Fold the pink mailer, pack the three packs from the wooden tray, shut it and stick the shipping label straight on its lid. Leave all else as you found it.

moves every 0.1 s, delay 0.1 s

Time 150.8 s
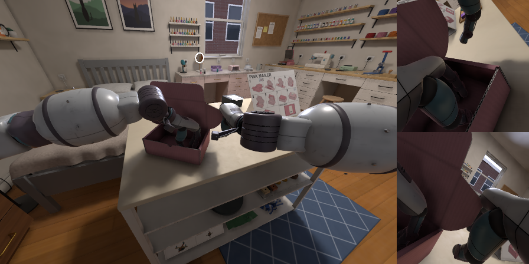C532 R524568371489582556495443582040t522528653i530588655m506588654e645536286 L489589366497600507423502437029t522466653i530418655m505417655e368545297 E501532

R522496501483496508500
R521494505483496507500
R521494509483498504500e508485488
R519494512482500501500 Lt500499501
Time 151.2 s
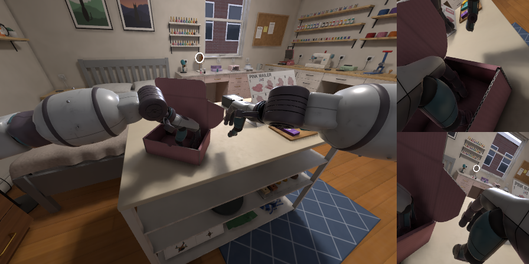C532 R533567370477592532495466594040t522528653i530588654m506588654e652533276 L489589366497600507423502437030t521467653i530418655m505417655e368545297 E501532

R514496510486500499500
R506498504493500499500
R502499501
hold
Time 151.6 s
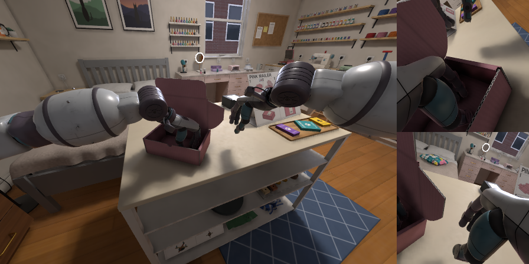C532 R539566372477596514494485599040t522528653i530588654m506588654e652528276 L489589366497600507423502437029t521467653i530418655m505417655e368545297 E501532

Lt501500500
hold
hold
R499499498
Lt501500499
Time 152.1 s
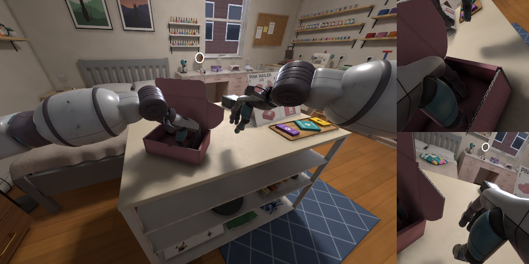C532 R539566372477596514495485599040t522528653i530588654m506588654e651528276 L489589366497600507423502437029t521467654i530418655m505417655e368545297 E501532

hold
hold
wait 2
R503498502 L500504500500500499500t500504501i500495500m500496500
R506497504499499499500 L499507499501500498500t499508501i500490500m500492500
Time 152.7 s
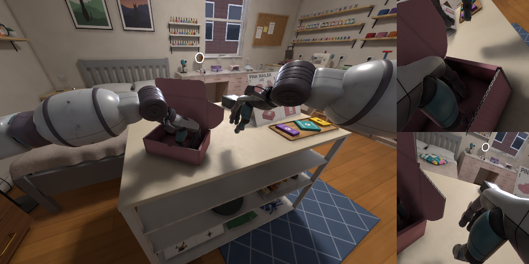C532 R539566372477596514495485599040t522528653i530588654m506588654e651528276 L489589366497600507423502437029t522467653i530418655m505417655e368545297 E501532

R508496505 L496506500500502498500t500512501i500486500m500489500
R507497506 L492504502499504499500t500519501i500489500m501489500
R507497506499500500500 L487504504499507499500t500525500i500490500m501489500
R507496506 L483504505498509498500t499528499i500491500m500489500
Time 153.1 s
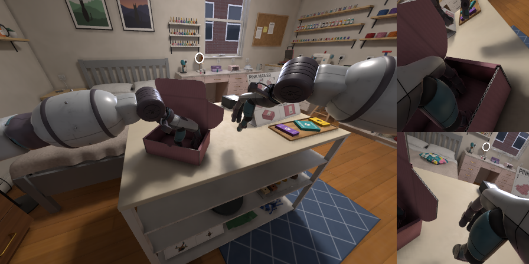C532 R541564374478597513494485599040t522528653i530588654m506588654e652528276 L489590366499600507422503438041t522468652i530406655m505408655e366546296 E501532

R507495505499500499500 L480505506498510498500t499528498i500490500m500489500
R507496505 L480505507498511498500t499525498i500492500m500491500
R507497506499499499500 L482504506498510498500
R507497506e501496498 L484504505498508498500t499508499
